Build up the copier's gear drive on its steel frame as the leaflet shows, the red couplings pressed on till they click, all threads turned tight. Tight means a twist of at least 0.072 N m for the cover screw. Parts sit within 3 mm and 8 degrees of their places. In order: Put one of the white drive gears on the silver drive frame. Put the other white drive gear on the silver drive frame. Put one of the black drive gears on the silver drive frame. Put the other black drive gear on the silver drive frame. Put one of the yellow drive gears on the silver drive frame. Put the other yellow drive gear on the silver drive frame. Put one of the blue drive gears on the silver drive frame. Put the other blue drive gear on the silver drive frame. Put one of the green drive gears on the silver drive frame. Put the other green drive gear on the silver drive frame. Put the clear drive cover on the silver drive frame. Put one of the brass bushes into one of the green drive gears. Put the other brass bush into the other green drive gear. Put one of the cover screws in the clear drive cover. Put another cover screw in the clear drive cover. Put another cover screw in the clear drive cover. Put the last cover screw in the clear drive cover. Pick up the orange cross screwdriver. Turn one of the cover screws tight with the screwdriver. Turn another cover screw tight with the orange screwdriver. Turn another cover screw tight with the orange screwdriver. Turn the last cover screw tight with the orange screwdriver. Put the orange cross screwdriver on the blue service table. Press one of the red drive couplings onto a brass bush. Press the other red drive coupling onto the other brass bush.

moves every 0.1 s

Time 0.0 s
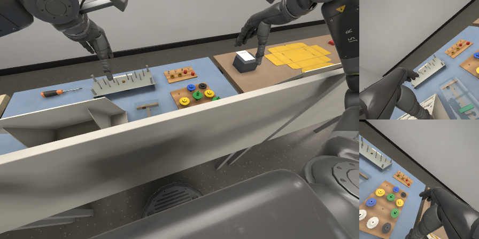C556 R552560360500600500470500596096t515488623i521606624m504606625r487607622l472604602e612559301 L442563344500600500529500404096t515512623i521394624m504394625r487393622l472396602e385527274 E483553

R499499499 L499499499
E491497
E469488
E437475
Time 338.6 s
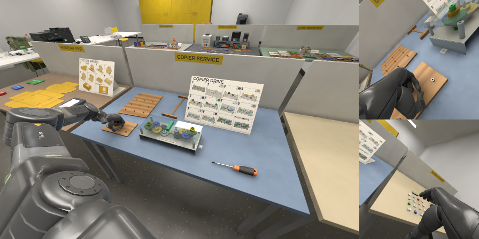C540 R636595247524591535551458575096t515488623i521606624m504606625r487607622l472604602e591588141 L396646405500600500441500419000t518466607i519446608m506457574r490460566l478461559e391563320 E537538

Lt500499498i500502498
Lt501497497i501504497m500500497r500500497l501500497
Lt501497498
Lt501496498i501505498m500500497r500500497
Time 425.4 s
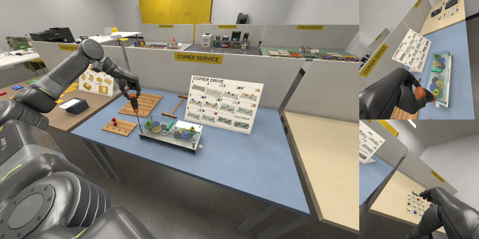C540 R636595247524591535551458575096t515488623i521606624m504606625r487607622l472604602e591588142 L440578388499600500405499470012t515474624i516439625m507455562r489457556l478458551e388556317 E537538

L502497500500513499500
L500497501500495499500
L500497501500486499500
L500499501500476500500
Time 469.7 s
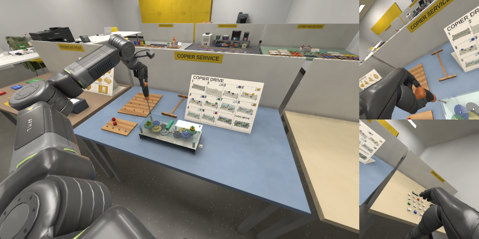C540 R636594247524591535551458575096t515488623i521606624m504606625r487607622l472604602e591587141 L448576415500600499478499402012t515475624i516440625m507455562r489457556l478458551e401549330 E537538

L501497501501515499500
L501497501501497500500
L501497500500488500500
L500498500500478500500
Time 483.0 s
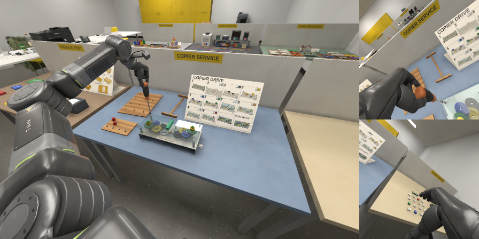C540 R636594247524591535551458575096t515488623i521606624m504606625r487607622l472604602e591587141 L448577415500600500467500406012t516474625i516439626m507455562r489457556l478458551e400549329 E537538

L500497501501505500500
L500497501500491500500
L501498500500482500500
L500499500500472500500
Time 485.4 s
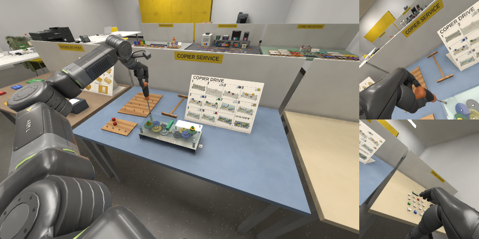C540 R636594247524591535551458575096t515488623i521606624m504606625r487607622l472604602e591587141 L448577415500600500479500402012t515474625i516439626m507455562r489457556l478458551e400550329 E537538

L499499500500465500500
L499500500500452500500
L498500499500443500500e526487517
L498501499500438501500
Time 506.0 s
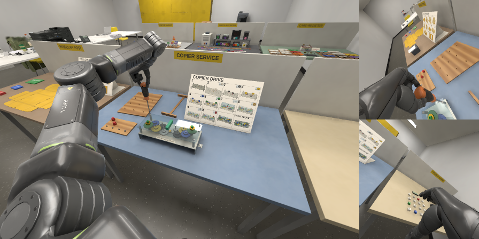C540 R636594246524591535551458575096t515488623i521606624m504606625r487607622l472604602e590587141 L446577414500600500592501460012t515474624i516439625m507455562r489457556l478458551e424541341 E537538

L499501502499557499500e451510480
L500501502500563499500
L502501501500564499500
L504501501500565500500
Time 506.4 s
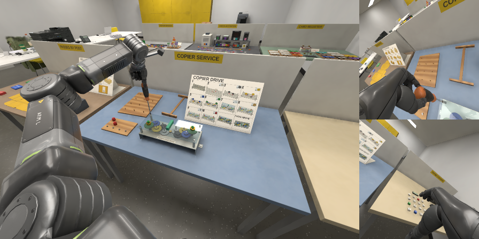C540 R636594247524591535551458575096t515488623i521606624m504606625r487607622l472604602e591587141 L447577415500600499529499404012t515474624i516439625m507455562r489457556l478458551e407546334 E537538

L505501501501561500500
L504501501501557499500
L502501501501540499500
L501500501501519499500
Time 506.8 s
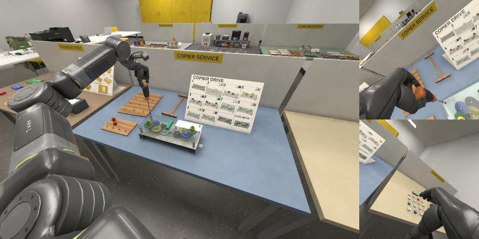C540 R636594247524591535551458575096t515488623i521606624m504606625r487607622l472604602e591587141 L448577415500600500465500406012t515474624i516439625m507455562r489457556l478458551e400550329 E537538

hold
hold
L500500500500501500500
hold
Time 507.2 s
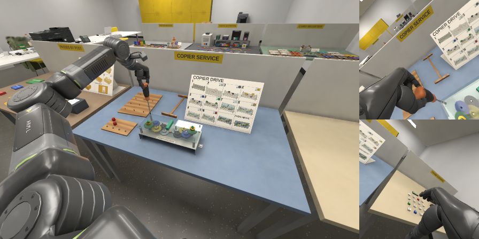C540 R636594247524591535551458575096t515488623i521606624m504606625r487607622l472604602e591587141 L448577415500600500462500407012t515474624i516439625m507455562r489457556l478458551e400550329 E537538

hold
L501499501500498500500
L501497501500495500500
L501497500500491500500e501495499
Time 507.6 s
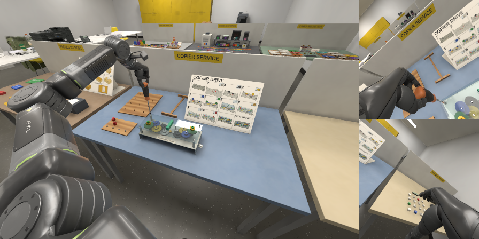C540 R636594247524591535551458575096t515488623i521606624m504606625r487607622l472604602e591587141 L448577415500600500467500406012t515474624i516439625m507455562r489457556l478458551e400550329 E537538

L500497500500485500500
L499498500500475500500
L499499500500464501500
L499500499500452501500
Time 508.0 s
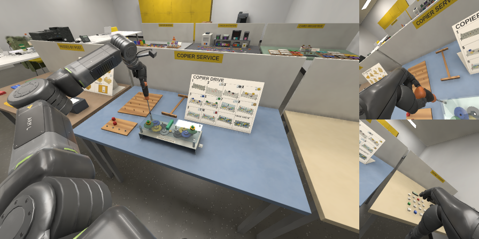C540 R636593246524591535551458575096t515488623i521606624m504606625r487607622l472604602e591587141 L447576415500600500507500400012t515474624i516439625m507455562r489457556l478458551e401548330 E537538

L498501499500443501500
L498501499500438500500e536483521
L498500498500437500500
L498501497499437501500
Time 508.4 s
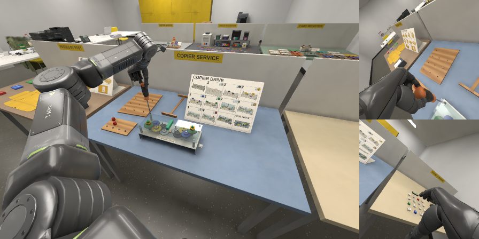C540 R636593247524591535551458575096t515488623i521606624m504606625r487607622l472604602e591587141 L446577414501600501580500440012t515474624i516439625m507455562r489457556l478458551e414542337 E537538

L500502497499446501500
L501502499499487501500
L501501502499531500500e474501489
L499501502499556500500
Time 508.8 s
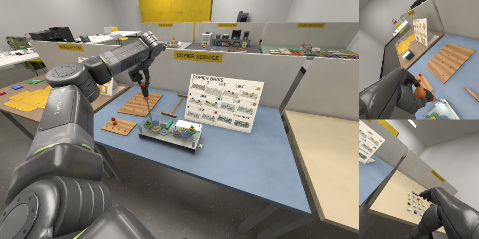C540 R636593246524591535551458575096t515488623i521606624m504606625r487607622l472604602e590587141 L446577414500600500582500442012t515474624i516439625m507455562r489457556l478458551e420541340 E537538

L500501501500564500500
L502501501500564499500
L504501502500564499500
L505501501500562500500
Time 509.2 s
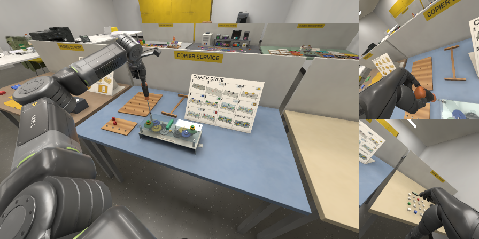C540 R636593246524591535551457575096t515488623i521606624m504606625r487607622l472604602e591587141 L448577415500600499508499400012t515474624i516439625m507455562r489457556l478458551e404547332 E537538

L504501500501557500500
L502499501501539499500e492503493
L500498501501516499500
L501497501500498499500
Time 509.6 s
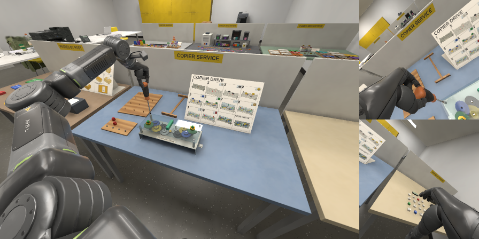C540 R636593246524591535551458575096t515488623i521606624m504606625r487607622l472604602e591587141 L448577415500600500466500406012t515474624i516439625m507455562r489457556l478458551e400549329 E537538

L501497500500488500500
L500497500500477500500
L499499500500468500500
L499500500500456500500
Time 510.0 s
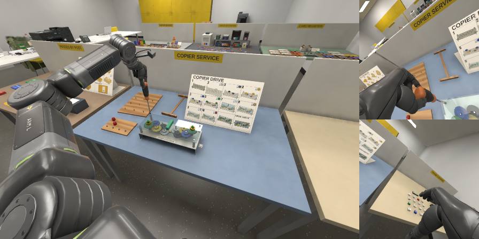C540 R636593246524591535551458575096t515488623i521606624m504606625r487607622l472604602e591587141 L448577415500600500501500400012t515474624i516439625m507455562r489457556l478458551e401548330 E537538

L498501499500445501500e523486515
L498500499500438501500
L498500498500437501500
L499501497499437501500e550485523
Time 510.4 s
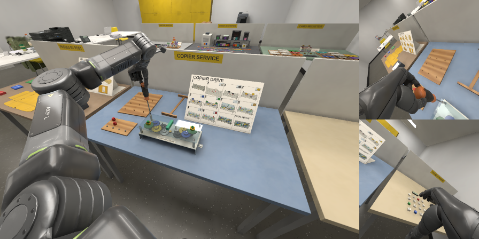C540 R636594247524591535551458575096t515488623i521606624m504606625r487607622l472604602e591587141 L446577415500600501576500435012t515474624i516439625m507455562r489457556l478458551e413543337 E537538

L499502497499439501500
L500502498499472501500
L501502501499519500500
L500501502500551499500
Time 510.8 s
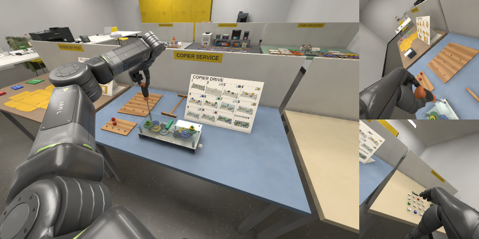C540 R636594246524591535551458575096t515488623i521606624m504606625r487607622l472604602e590587141 L446577414500600500585500448012t515474624i516439625m507455562r489457556l478458551e421541341 E537538

L500501502500562499500e449511476
L501501501500565500500
L504501501500565500500
L505501501500562500500
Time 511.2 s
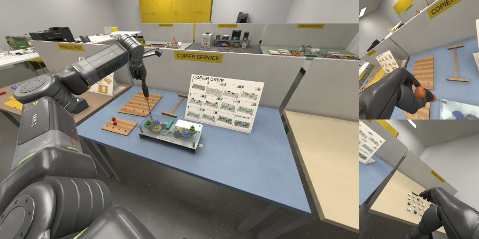C540 R636593247524591535551457575096t515488623i521606624m504606625r487607622l472604602e591587141 L448577415500600500514500401012t515474624i516439625m507455562r489457556l478458551e404546332 E537538

L504501501500559499500
L502501501501547499500
L501501501501525499500
hold
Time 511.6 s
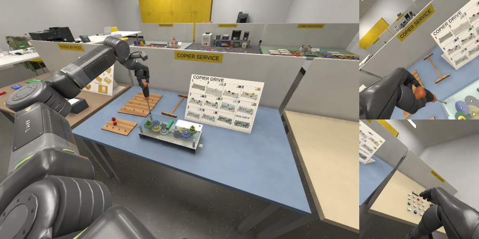C540 R636593247524591535551458575096t515488623i521606624m504606625r487607622l472604602e591587141 L448577415500600500463500407012t515474624i516439625m507455562r489457556l478458551e400549329 E537538

L501500500500502500500
hold
hold
L501499501500498500500
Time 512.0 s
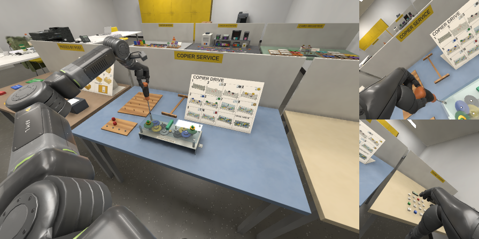C540 R636593246524591535551458575096t515488623i521606624m504606625r487607622l472604602e591587141 L448577415500600500463500407012t515474624i516439625m507455562r489457556l478458551e400549329 E537538

L500497501500495500500
L501497500500491500500
L500498500500485500500
L500499500500475500500
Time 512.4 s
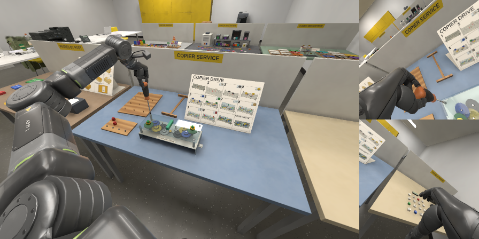C540 R636593246524591535551458575096t515488623i521606624m504606625r487607622l472604602e591587141 L448577415500600500479500402012t515474624i516439625m507455562r489457556l478458551e400549329 E537538

L499499500500465500500e507492504
L499500499500452501500
L498500499500442501500
L498501499500438500500
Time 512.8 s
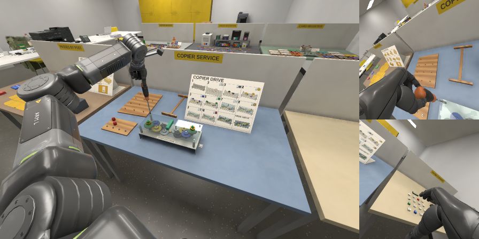C540 R636593247524591535551458575096t515488623i521606624m504606625r487607622l472604602e591587141 L447577415500600500547500412012t515474624i516439625m507455562r489457556l478458551e406545333 E537538

L498501499500437500500e545485524
L499501498499437501500
L500502497499445501500
L501502498499486501500e514497505
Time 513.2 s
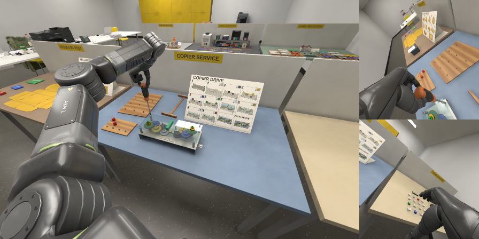C540 R636594247524591535551458575096t515488623i521606624m504606625r487607622l472604602e590587141 L446578414500600501595500470012t515474624i516439625m507455562r489457556l478458551e424541342 E537538

L501501501499531500500
L499501502499557499500
L500501502500562499500
L502501502500564500500
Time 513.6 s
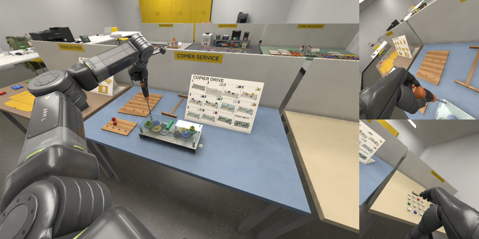C540 R636593247524591535551458575096t515488623i521606624m504606625r487607622l472604602e591587141 L447577415500600500549500413012t515474624i516439625m507455562r489457556l478458551e411544336 E537538

L505501501500564500500e465515478
L505501501500561499500e474509481
L504501500500557499500
L502501501501540499500
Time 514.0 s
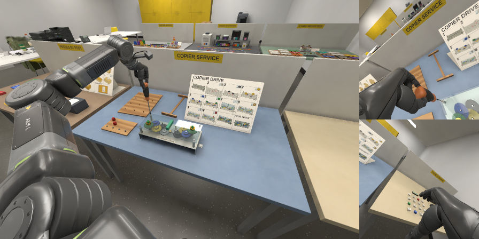C540 R636593247524591535551458575096t515488623i521606624m504606625r487607622l472604602e591587141 L448577415499600499471499404012t517474624i516439625m507455562r489457556l478458551e400548329 E537538

L501501501501520499500
hold
hold
L501501500500511500500t496490498i501509498
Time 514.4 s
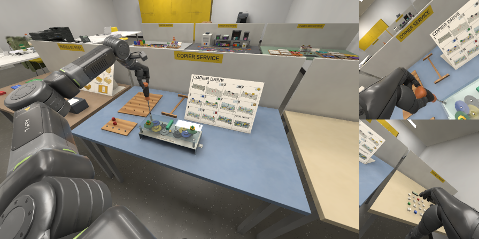C540 R636593247524591535551458575096t515488623i521606624m504606625r487607622l472604602e591587141 L448577415500600500461500408012t518474624i515439625m507455562r489457556l478458551e399549329 E537538

L501501500500521500500
L502501500500526500500
L502501500500525500500
L502501500500517500500
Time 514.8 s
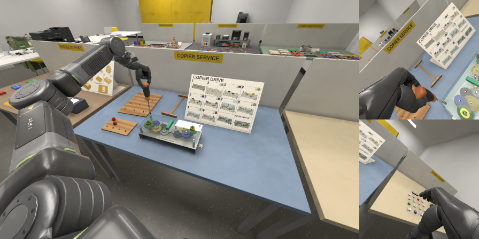C540 R636593247524591535551458575096t515488623i521606624m504606625r487607622l472604602e591587141 L449577415500600500434500425011t519473624i515438626m507455562r489457556l478458551e401549330 E537538

Lt494491498i502511497
hold
hold
L500501501500491500500
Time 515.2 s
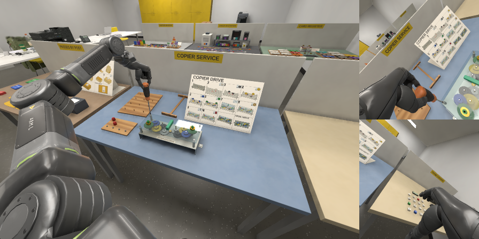C540 R636593247524591535551458575096t515488623i521606624m504606625r487607622l472604602e591587141 L449577415500600500432500426011t518473624i515438626m507455562r489457556l478458551e402549330 E537538

L499501501500482500500
L499501501500478500500
L499500501500479500500
L500499501500483500500
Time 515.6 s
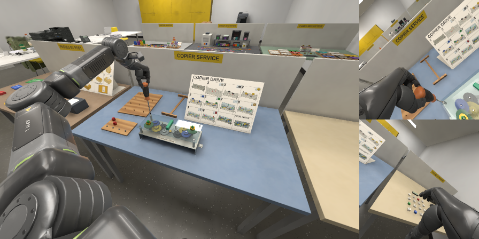C540 R636593247524591535551458575096t515488623i521606624m504606625r487607622l472604602e591587141 L448577415500600500456500410011t513473624i516438626m507455562r489457556l478458551e400549329 E537538

L500498501500488500500
L500498501500491500500
L500498501500491500500t502491498
L501498500500491500500
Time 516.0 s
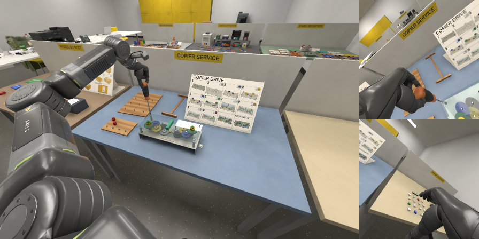C540 R636593246524591535551458575096t515488623i521606624m504606625r487607622l472604602e591587141 L448577415500600500470500405012t512473624i516439626m507455562r489457556l478458551e400549329 E537538

L501498500500493500500
L501499500500496500500
hold
hold
Lt502490498
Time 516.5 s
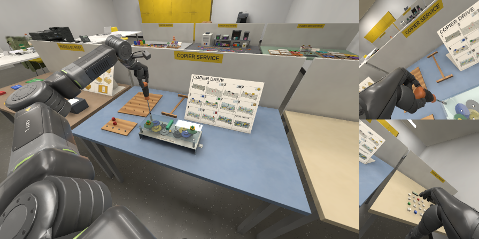C540 R636593246524591535551458575096t515488623i521606624m504606625r487607622l472604602e591587141 L448577415500600500475501403012t513474624i516439626m507455562r489457556l478458551e400549329 E537538

hold
hold
Lt503490498
hold
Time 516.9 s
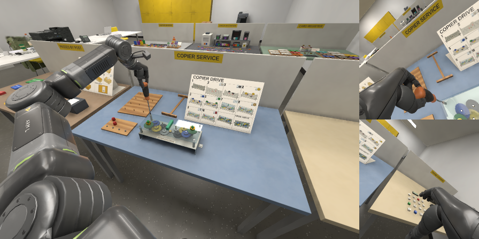C540 R636593246524591535551458575096t515488623i521606624m504606625r487607622l472604602e591587141 L448577415500600500475500403012t513474624i516439626m507455562r489457556l478458551e400549329 E537538

hold
L501498500
L502496500
L505493499500499500500
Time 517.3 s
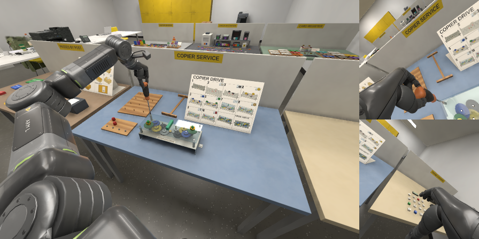C540 R636593246524591535551458575096t515488623i521606624m504606625r487607622l472604602e591587141 L448576415500600500475500403012t515474625i516439626m507455562r489457556l478458551e400549329 E537538

L510490497500498500500
L520489493500497500500
L529489489500495501500e509489505
L539491485500494501500
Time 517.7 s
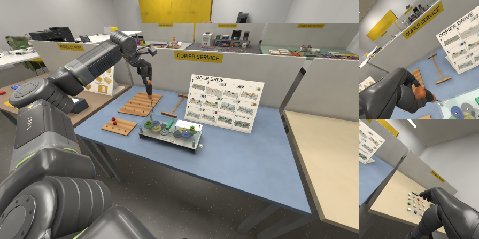C540 R636593246524591535551458575096t515488623i521606624m504606625r487607622l472604602e591587141 L455573412500600500479500402012t515474625i516439626m507455562r489457556l478458551e402547330 E537538

L547493483499493500500
L552496481499492500500
L553497481500491500500
L554497480500491500500
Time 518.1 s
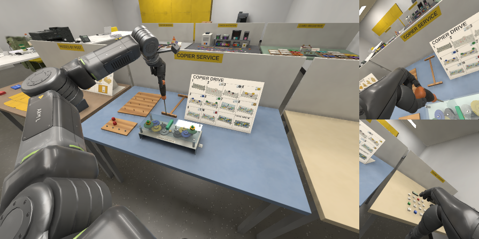C540 R636593246524591535551458575096t515488623i521606624m504606625r487607622l472604602e591587141 L475571405500600500490500401012t515474625i516439626m507455562r489457556l478458551e410542335 E537538

L554497480499491500500e534484514
L554497480499491500500e538482513
L553497480500491500500e541483512
L551498480500492500500e543484510
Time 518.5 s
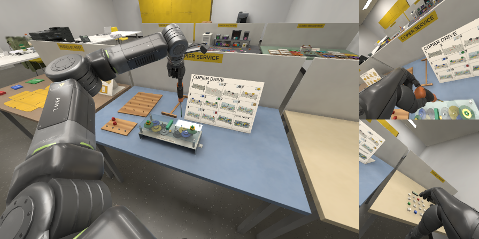C540 R636593246524591535551458575096t515488623i521606624m504606625r487607622l472604602e591587141 L497570396500600500503500400012t515474625i516439626m507455562r489457556l478458551e426535341 E537538

L548497482500492500500e543487508
L541498485500493500500e540491506
L535498487500495500500e535493504
L524499491500496500500e525493501
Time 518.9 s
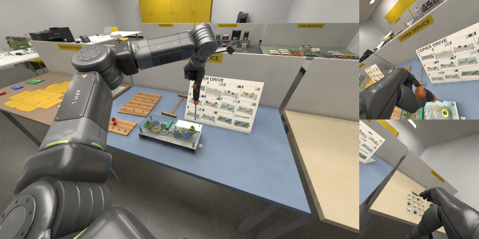C540 R636594247524591535551458575096t515488623i521606624m504606625r487607622l472604602e590587141 L514570390500600500512500401012t515474625i516439626m507455562r489457556l478458551e442531343 E537538

L516498493500497500500e518495500
L509498496t503490497
L505498498
hold
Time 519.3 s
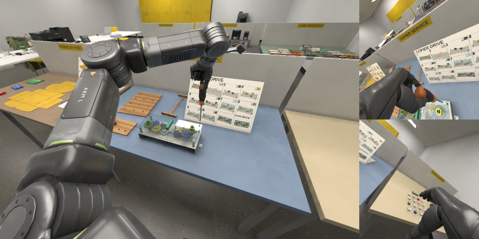C540 R636593246524591535551458575096t515488623i521606624m504606625r487607622l472604602e590587141 L520569388499600500515500401012t516474624i516439626m507455562r489457556l478458551e447530343 E537538

hold
hold
hold
Lt500490498
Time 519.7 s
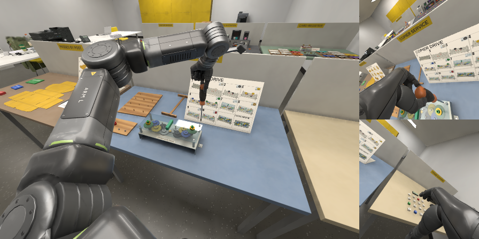C540 R636593246524591535551458575096t515488623i521606624m504606625r487607622l472604602e590587141 L520569388500600500515500401012t517474624i516439626m507455562r489457556l478458551e447530343 E537538

L498499500
hold
L498499500500499500500
hold
